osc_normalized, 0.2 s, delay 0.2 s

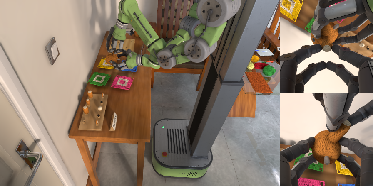R 504 -63 976, 94 -28 -22, -17 -90 40, 38, tips 20 -26 144, 18 29 146, -18 26 146, -18 -26 146. L 512 -50 1048, 39 5 -92, -48 87 -15, 17, tips 19 17 145, 18 -16 145, -18 -7 143, -18 7 143. Base. Camera 320 893 1643, 2 -72 -70, -100 -5 2

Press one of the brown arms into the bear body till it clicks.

[0.000, 0.000, 0.000, 0.000, 0.000, 0.000, 0.63, 0.000, 0.000, 0.000, 0.000, 0.000, 0.000, 0.000, 0.000, 0.000, 0.000, 0.000, 0.000, 0.016, 0.064, 0.084, 0.002, 0.019, 0.001, 0.47, 0.000, 0.040, 0.005, 0.000, -0.046, 0.003, 0.000, -0.094, 0.021, 0.000, 0.094, 0.021, 0.000, 0.000, 0.000]
